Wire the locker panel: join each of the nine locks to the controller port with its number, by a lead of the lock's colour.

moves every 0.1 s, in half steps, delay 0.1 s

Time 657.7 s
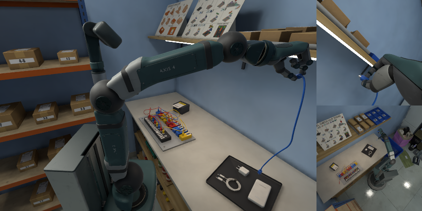C527 R599529367565575506576435500002t516534624i516557625m506545563e461540356

R457502601489472499500
R460506605489472499500
R461510606489472499500
R464512605488472496500
R464512605488470496500
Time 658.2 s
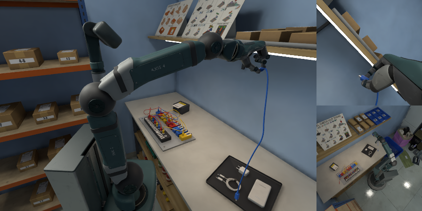C527 R588530393564575514571435526002t516534624i516557625m506545563e455541353

R463514607490470497500
R465514608491472496500
R466514606489472495500
R464514605489472495500
R464512600491474496500
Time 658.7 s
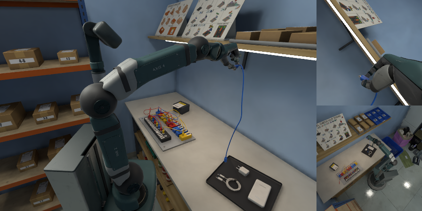C527 R579534418563574521560436548002t516534624i516557625m506545563e457541351

R468510593493476496500
R473510582494480495500
R476510571495482496500
R479508556495486497500
R483504543496490498500t500512496i502488496
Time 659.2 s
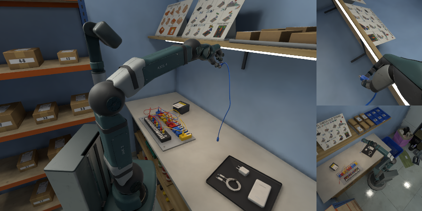C527 R571537442562573529545438564002t516534624i516557625m506545563e462540352

R488502530499492497500t500507498i501493498
R493502519t500506498i501494498
R496500509500498500500
hold
hold
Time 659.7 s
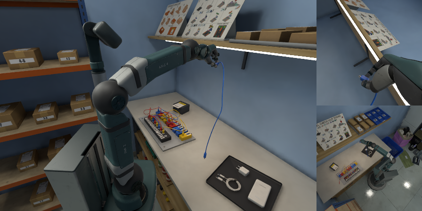C527 R569537448561573530541438567003t516533624i516557625m506545563e464540354

hold
hold
hold
hold
hold
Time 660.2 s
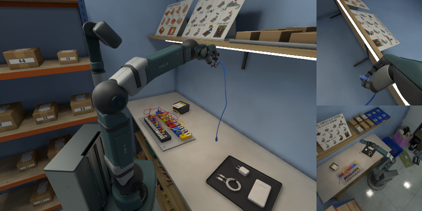C527 R569537448561573531541438567003t516533624i516557625m506545563e464540354

hold
hold
hold
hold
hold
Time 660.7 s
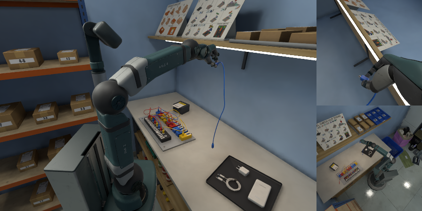C527 R569537448561573531541438567003t516533624i516557625m506545563e464540354

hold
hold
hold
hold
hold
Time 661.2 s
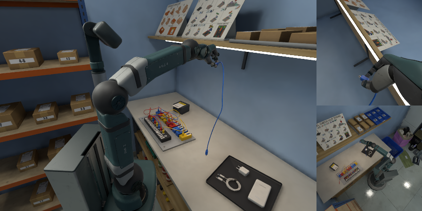C527 R569537448561573531541438567003t516533624i516557625m506545563e464540354

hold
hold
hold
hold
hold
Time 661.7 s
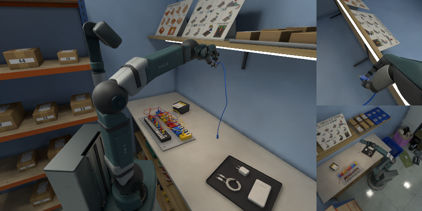C527 R569537448561573531541438567003t516533624i516557625m506545563e464540354

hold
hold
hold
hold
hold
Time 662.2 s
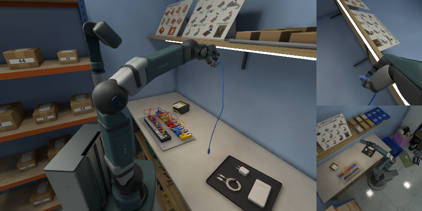C527 R569537448561573531541438567003t516533624i516557625m506545563e464540354

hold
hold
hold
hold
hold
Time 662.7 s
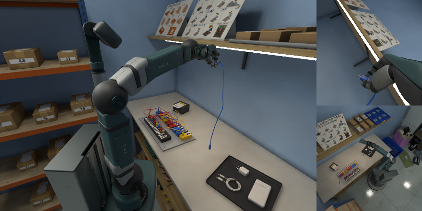C527 R569537448561573531541438567003t516533624i516557625m506545563e464540354

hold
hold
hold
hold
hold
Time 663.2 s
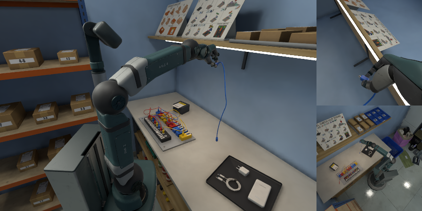C527 R569537448561573531541438567003t516533624i516557625m506545563e464540354

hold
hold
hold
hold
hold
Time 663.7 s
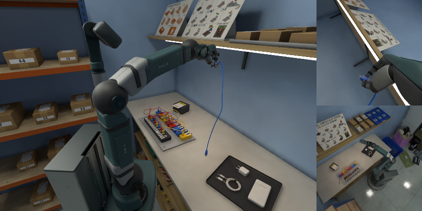C527 R569537448561573531541438567003t516533624i516557625m506545563e464540354

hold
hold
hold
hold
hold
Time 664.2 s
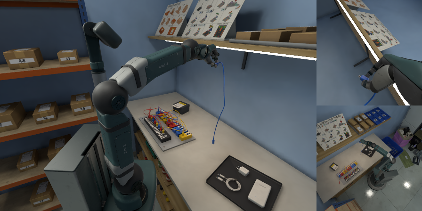C527 R569537448561573531541438567003t516533624i516557625m506545563e464540354

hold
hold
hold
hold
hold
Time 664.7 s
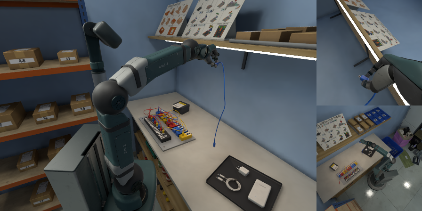C527 R569537448561573531541438567003t516533624i516557625m506545563e464540354

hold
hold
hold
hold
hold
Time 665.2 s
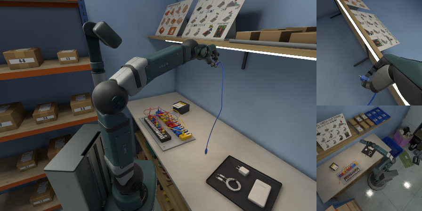C527 R569537448561573531541438567003t516533624i516557625m506545563e464540354

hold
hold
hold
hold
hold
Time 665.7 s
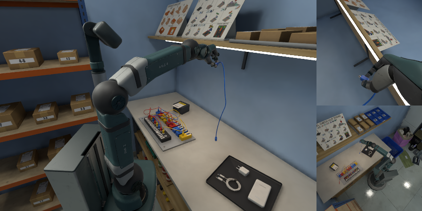C527 R569537448561573531541438567003t516533624i516557625m506545563e464540354

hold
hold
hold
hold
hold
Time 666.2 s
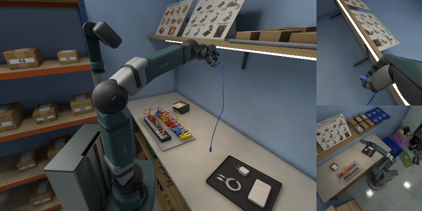C527 R569537448561573531541438567003t516533624i516557625m506545563e464540354

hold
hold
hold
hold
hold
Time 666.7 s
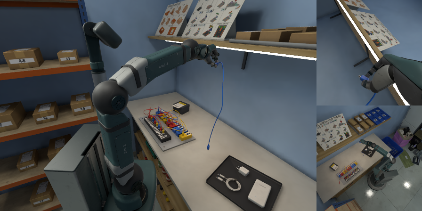C527 R569537448561573531541438567003t516533624i516557625m506545563e464540354

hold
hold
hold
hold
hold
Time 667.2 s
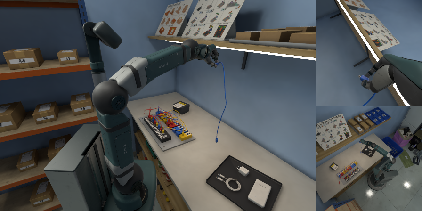C527 R569537448561573531541438567003t516533624i516557625m506545563e464540354

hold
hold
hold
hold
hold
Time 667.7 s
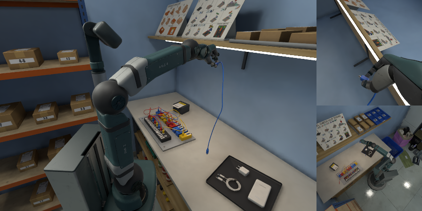C527 R569537448561573531541438567003t516533624i516557625m506545563e464540354

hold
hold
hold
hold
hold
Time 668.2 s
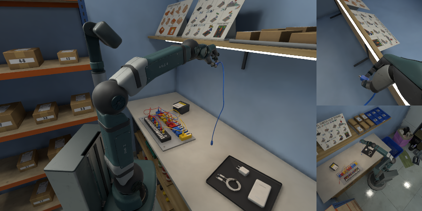C527 R569537448561573531541438567003t516533624i516557625m506545563e464540354

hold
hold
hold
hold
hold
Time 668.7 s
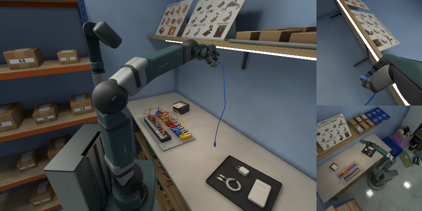C527 R569537448561573531541438567003t516533624i516557625m506545563e464540354

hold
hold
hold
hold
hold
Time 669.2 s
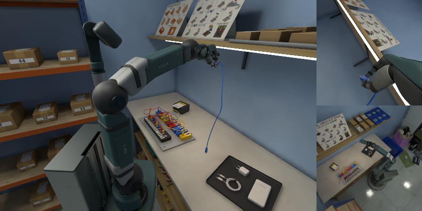C527 R569537448561573531541438567003t516533624i516557625m506545563e464540354

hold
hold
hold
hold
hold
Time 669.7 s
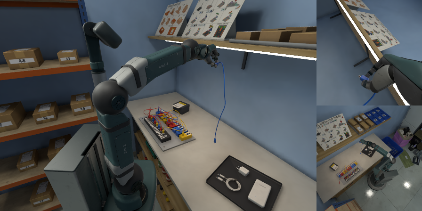C527 R569537448561573531541438567003t516533624i516557625m506545563e464540354

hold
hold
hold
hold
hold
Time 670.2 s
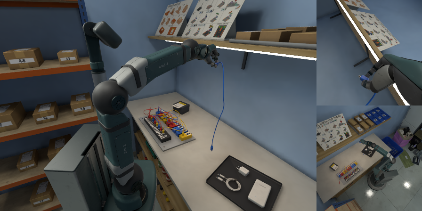C527 R569537448561573531541438567003t516533624i516557625m506545563e464540354

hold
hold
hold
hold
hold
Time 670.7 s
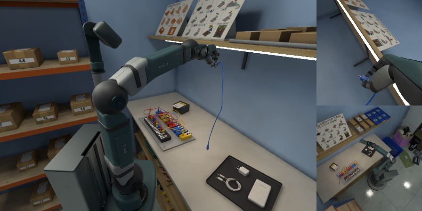C527 R569537448561573531541438567003t516533624i516557625m506545563e464540354

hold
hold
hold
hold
R503504504
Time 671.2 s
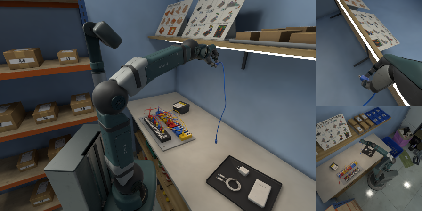C527 R569537448561573531541438567003t516533624i516557625m506545563e464540354

R508510511499500497500
R517520520500498496500
R523530529501498494500
R532540538502498492500
R541546547500498491500
